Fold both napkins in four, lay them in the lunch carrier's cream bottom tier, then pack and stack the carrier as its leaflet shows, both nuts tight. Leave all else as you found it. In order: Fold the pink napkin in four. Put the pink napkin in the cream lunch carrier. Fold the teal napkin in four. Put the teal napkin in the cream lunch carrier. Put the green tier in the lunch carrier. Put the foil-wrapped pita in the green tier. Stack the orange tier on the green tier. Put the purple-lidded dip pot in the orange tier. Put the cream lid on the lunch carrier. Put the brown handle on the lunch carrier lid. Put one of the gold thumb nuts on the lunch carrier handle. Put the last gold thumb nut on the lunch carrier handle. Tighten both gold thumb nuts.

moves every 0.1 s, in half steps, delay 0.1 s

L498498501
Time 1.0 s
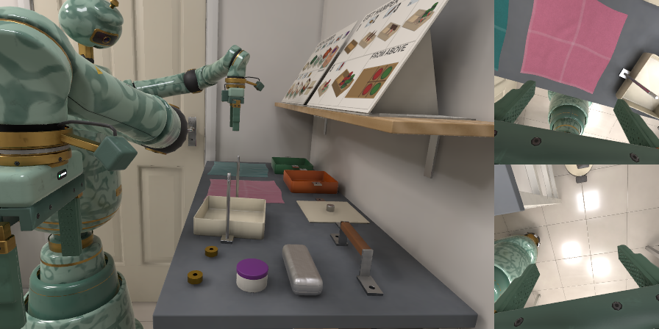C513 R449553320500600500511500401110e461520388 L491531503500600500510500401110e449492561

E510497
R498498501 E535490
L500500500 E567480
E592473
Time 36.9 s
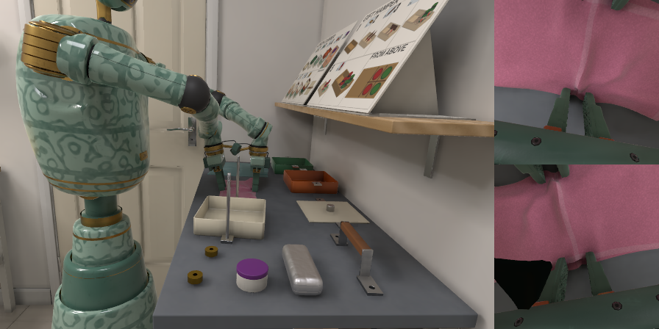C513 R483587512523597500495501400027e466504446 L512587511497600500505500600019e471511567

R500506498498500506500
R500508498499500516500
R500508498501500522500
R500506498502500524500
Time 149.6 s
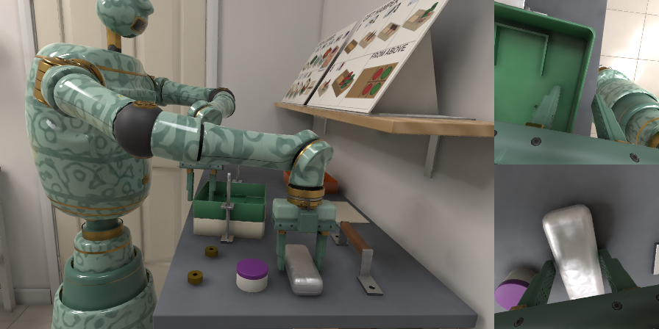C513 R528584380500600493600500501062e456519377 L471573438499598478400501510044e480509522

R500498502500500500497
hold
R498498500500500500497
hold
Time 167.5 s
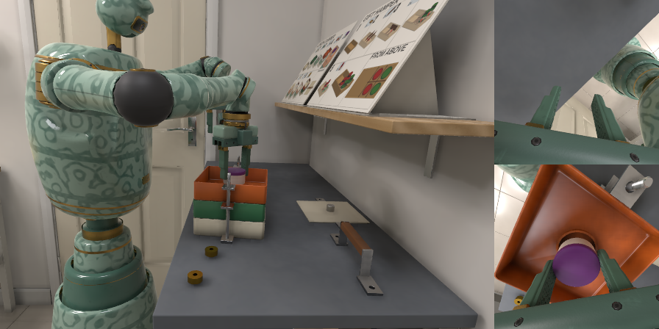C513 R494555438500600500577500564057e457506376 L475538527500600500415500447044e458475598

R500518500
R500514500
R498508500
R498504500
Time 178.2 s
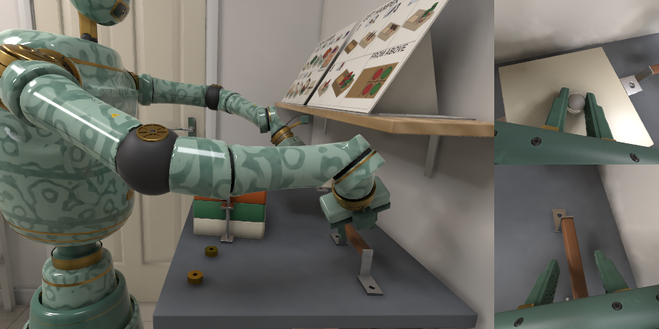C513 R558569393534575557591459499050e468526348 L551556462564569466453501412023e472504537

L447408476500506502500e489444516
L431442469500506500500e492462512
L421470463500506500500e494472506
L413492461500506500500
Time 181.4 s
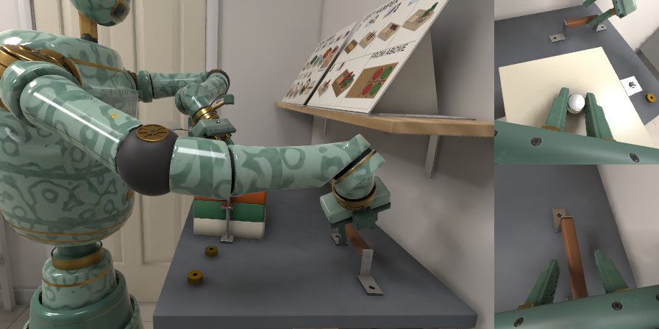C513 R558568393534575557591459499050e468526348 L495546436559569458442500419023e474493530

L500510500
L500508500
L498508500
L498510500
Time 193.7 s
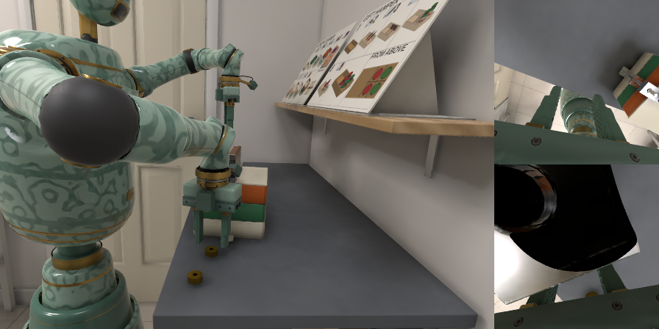C513 R484581396500600500595500469046e458512330 L487530503500600500520500402044e446472563

R498528502
R500518500
R498508500
hold
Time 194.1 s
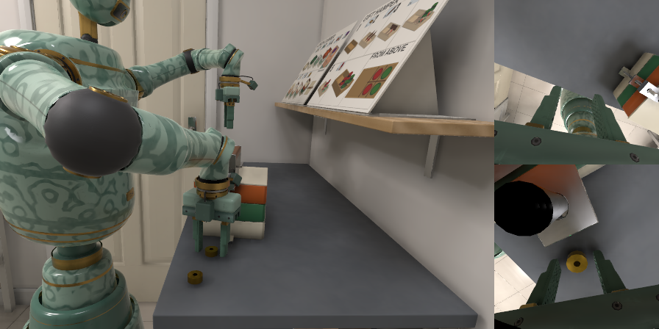C513 R484586396500600500595500469046e458515331 L487530503500600500520500402044e446473563

hold
R500498500500500500460
R500498500500500500460
R500500500500500500470
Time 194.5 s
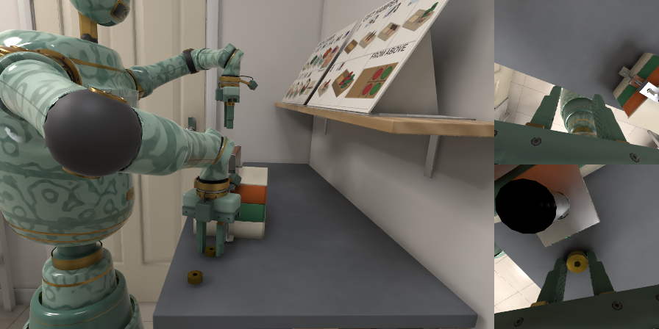C513 R484586396500600500595500469025e458515330 L487530503500600500520500402044e446472563

R498500500
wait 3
R500484500
R500462500
R500432500
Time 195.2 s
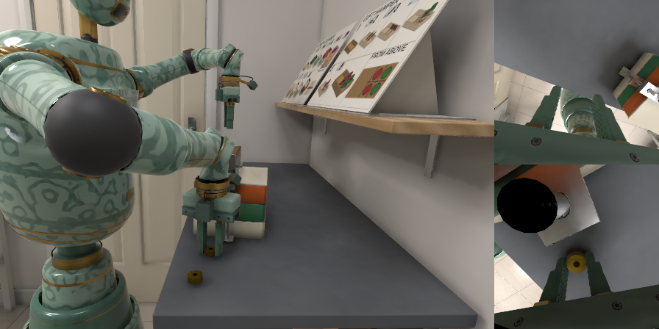C513 R484585396500600500595500469025e458514330 L487530503500600500520500402044e446473563

R498408502
R498392504500500500500
R500388506
R500388506
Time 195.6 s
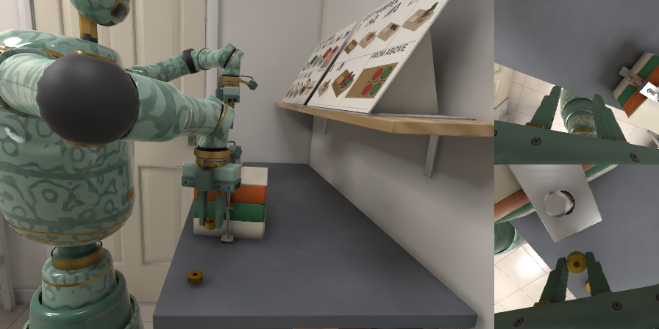C513 R483567397500600500595500468025e458505329 L487530503500600500520500402044e446473563

R500388506
R501388516
R503394532
R508414558
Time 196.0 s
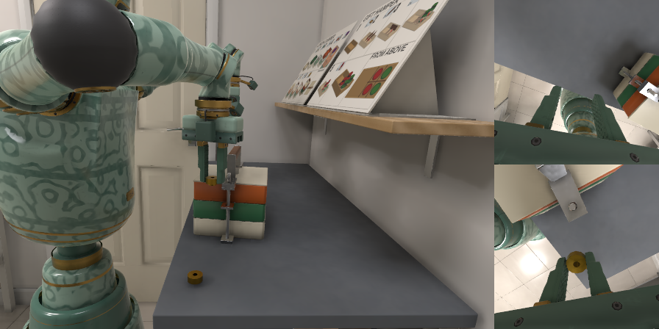C513 R484544398500600500595500468025e458491330 L487530503500600500520500402044e446472563

R513444585
R516470603
R516490609
R516498611
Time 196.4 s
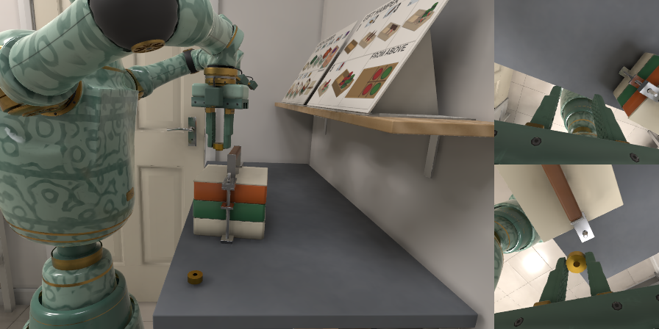C513 R486531414500600499595500468025e467480345 L487530503500600500520500402044e446472563

R518500611
R518500611
R518502613
R516504609
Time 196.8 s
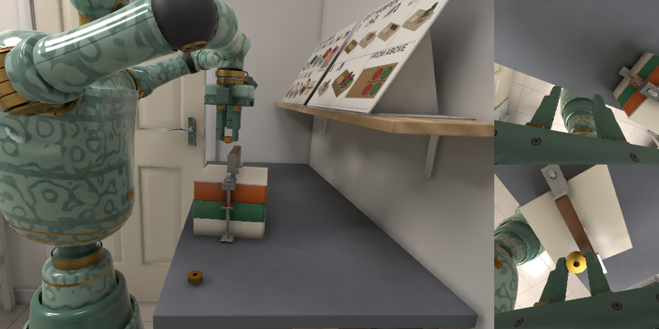C513 R490531438499600499595500468025e476477367 L487530503500600500520500402044e446472563

R518506607
R519520589
R520540561
R517548531
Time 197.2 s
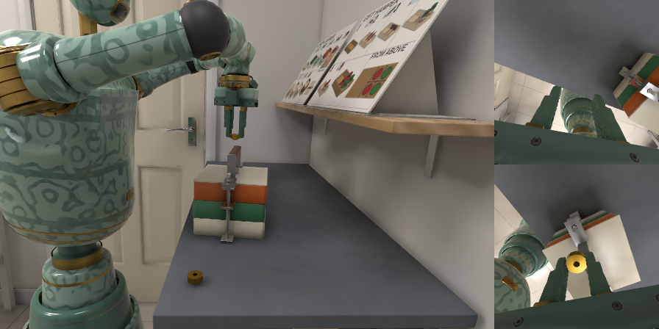C513 R494533459499600499595500468025e479478389 L487530503500600500520500402044e446472563

R514544511
R508530500
R502514500
hold
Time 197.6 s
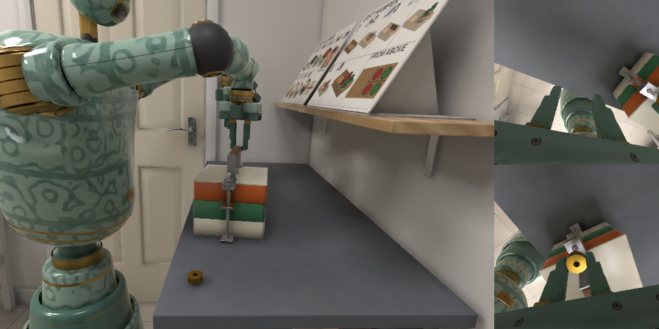C513 R497542463500600500595500468025e481485393 L487530503500600500520500402044e446472563

hold
hold
R498502500
R496506502
R496508502
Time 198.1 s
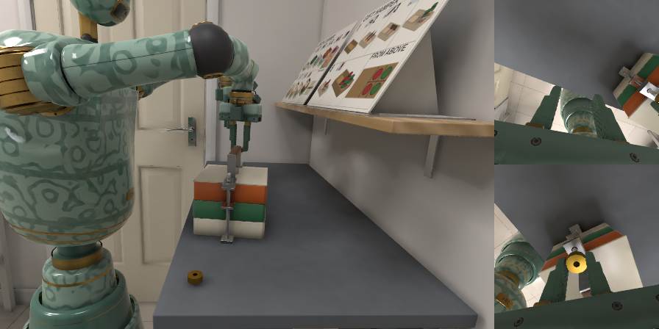C513 R497542463500600500595500468025e481485393 L487530503500600500520500402044e446472563

R498510502
R498510500
R498510500
R498510500
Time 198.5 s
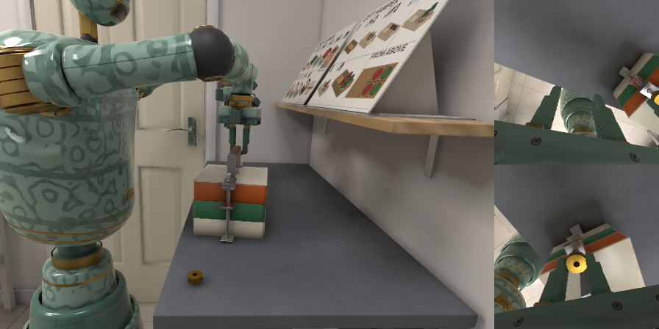C513 R496544464500600500595500468025e481486393 L487530503500600500520500402044e446473563

R498510500
R500510500
R500510498
R498512498
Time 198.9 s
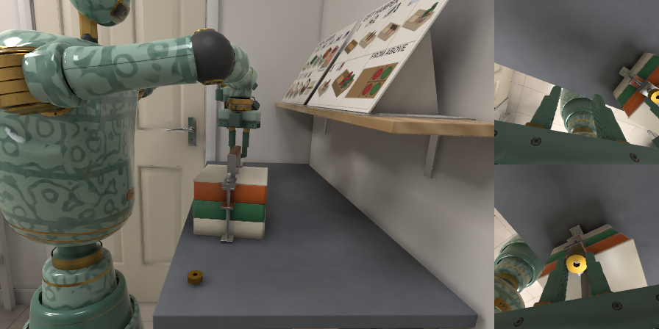C513 R496547464500600500595500468025e481488393 L487530503500600500520500402044e446473563

R498512500
R500508500
R498498500
hold
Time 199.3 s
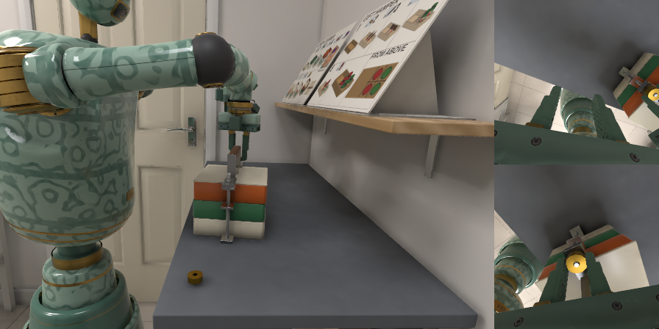C513 R496549464500600500595500468025e482489393 L487530503500600500520500402044e446472563

hold
hold
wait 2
R500498498500500500514 L498498500500500500497
L498498500500500500497
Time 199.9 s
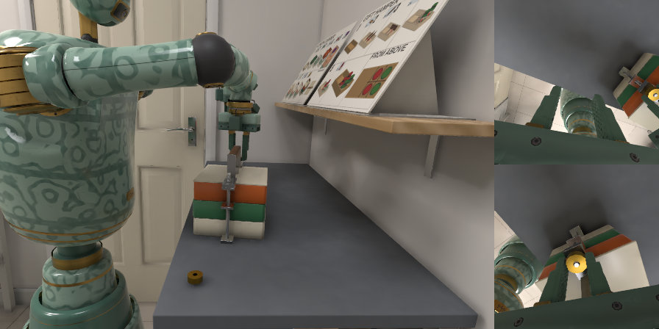C513 R496549464500600500595500468025e482489393 L487530503500600500520500402044e446472563

hold
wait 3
R498498500
R498480500
R498456498500498500500
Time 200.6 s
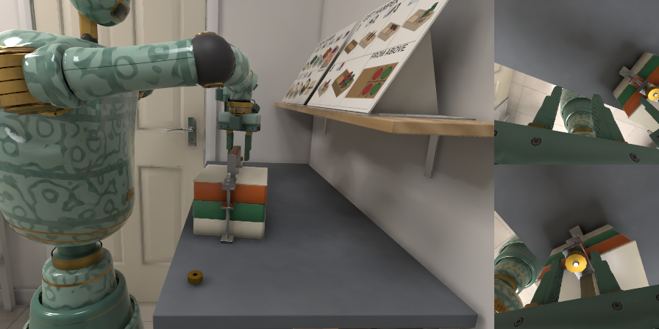C513 R496549464500600500595500468039e482489393 L487530503500600500520500402041e446472563

R495436482500492500500 L500498496500506500500
R492432460500484500500 L502496492500516500500
R487450427500472500500 L509494484500530500500
R482478403500462500500 L513492478500542498500
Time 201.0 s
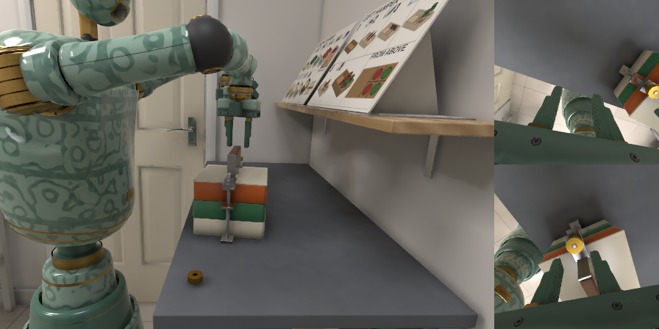C513 R495537460500600500597500474039e480482389 L487530502499600500515500401041e447473563

R478494391500456500500 L513492472500552498500
R476498389498454502500 L513492470500554498500
R476498391498454502500 L513496468500526500500
R478500391498456502500 L511498464500490500500
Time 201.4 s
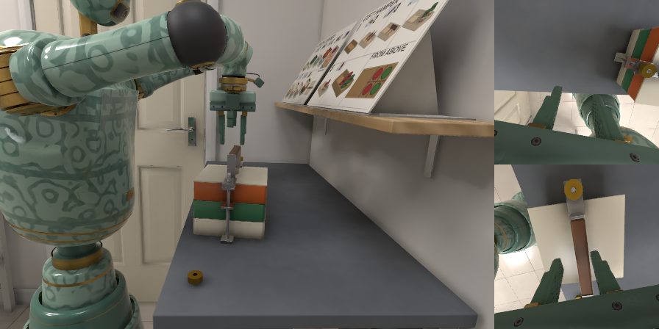C513 R491534439501600501600499504039e478483367 L490529497500600500480500402041e451474559

R476498389498456502500 L512502460500462500500
R476498389498456500500e454532400 L510506458500448500500
R476498389498454500500 L508508458498440500500
R476498389498454502500 L508510458500440500500
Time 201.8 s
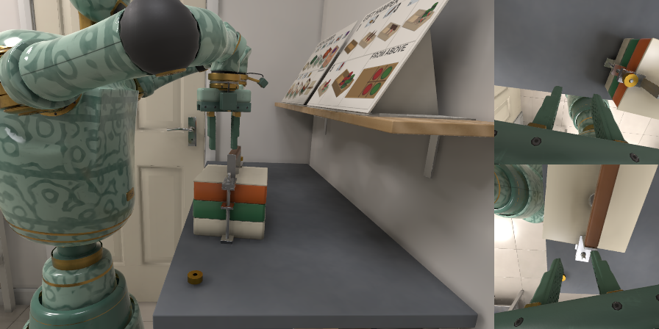C513 R487534416501600501594499535039e470488345 L493529489500600500500500400041e456470552

R476498389498454502500 L508510458500438500500
R478502389498454500500 L506508458500440500500
R478518395498454500500 L508508458498440498500
R480536403498454502500 L508510460500442498500
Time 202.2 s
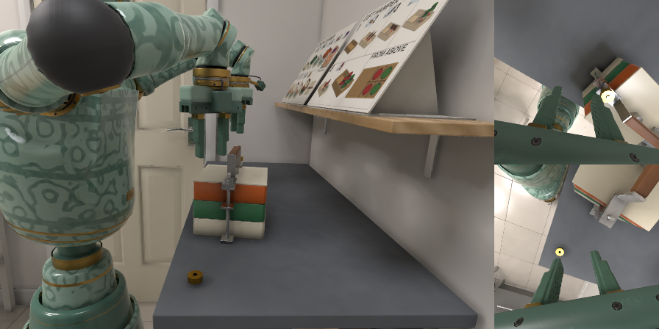C513 R482533393501600501577499563039e455494327 L494532480499600500543501410041e459466543

R485556423498468502500 L508512460500440500500
R490572446 L506514460498442500500
R493584468498498500500 L506526458498454500500
R497588482 L506536458500470500500
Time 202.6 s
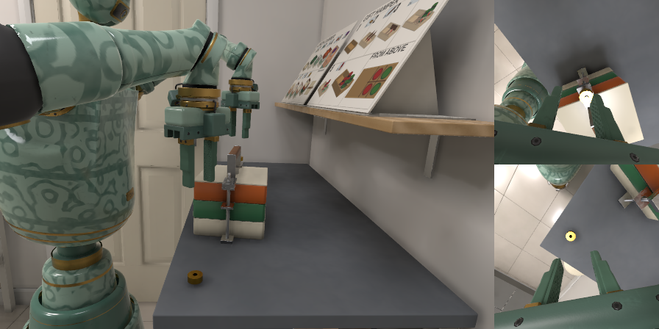C513 R479544377500600501561499579039e441503317 L496534471500600500577500437041e462461534

R498588488 L503538464500486500500
R500588490 L501530474
R500588492 L498518488
R498586492
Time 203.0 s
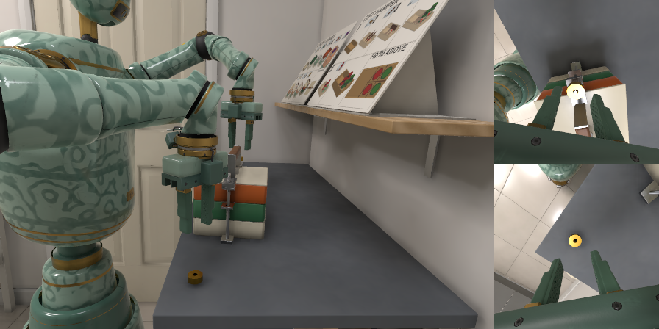C513 R479563373499600500561500579039e436510315 L497542464500600500585500448041e465463526

R498572494
R500550496
R500526498
hold
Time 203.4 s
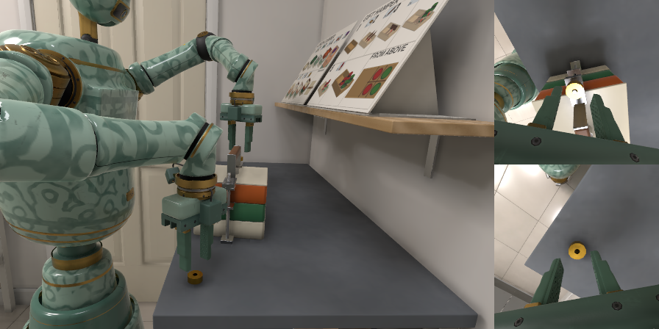C513 R479579372500600500561500579039e435515315 L497543463500600500585500448041e466464525

hold
hold
hold
R496512504
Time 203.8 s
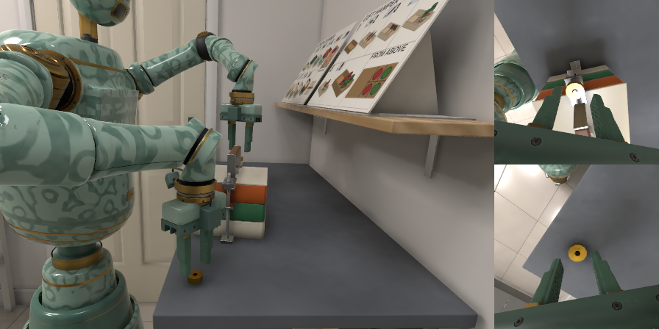C513 R479580372500600500561500579039e435515315 L497543463500600500585500448041e466464525

R494524506
R496530504
R498526500
R498516500
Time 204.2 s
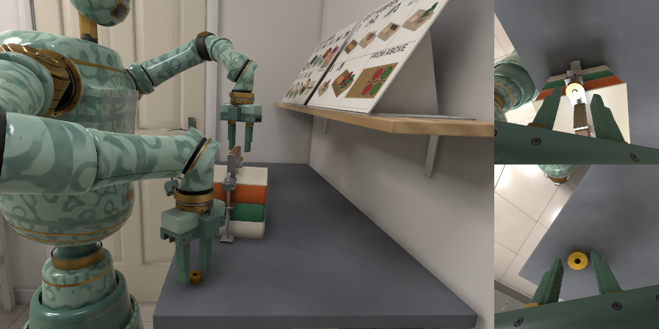C513 R479585372500600500561500579039e435517316 L497543463500600500585500448041e466464525

hold
hold
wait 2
R500498500500500500461
hold
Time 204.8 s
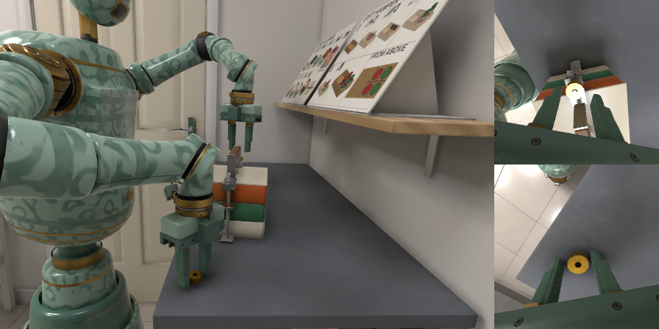C513 R478586372500600500561500579039e435518316 L497543463500600500585500448041e466464525

hold
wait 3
R498496500
R498476500
R500450500500498500500
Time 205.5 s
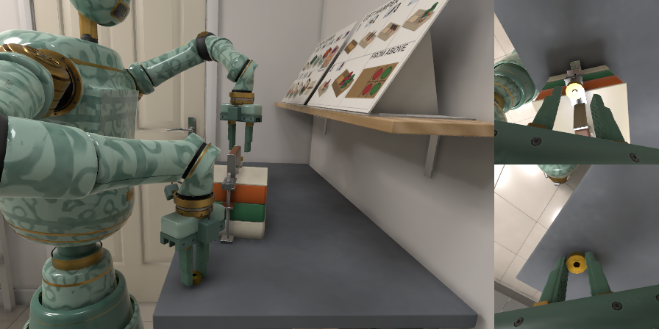C513 R478586372500600500561500579025e435518316 L497543463500600500585500448041e466464525

R500422502500488500500
R500404504498474500500
R500396504498456502500
R500396506500442502500
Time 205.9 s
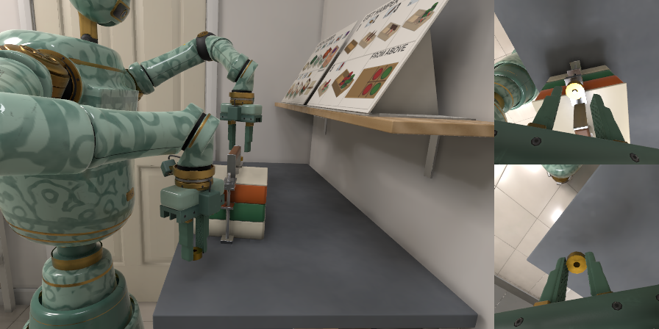C513 R478571373501600500554500584025e435513315 L497543463500600500585500448041e466464525

R500398508500436502500
R500402510500434500500
R503410518498434500500
R507424528498434502500
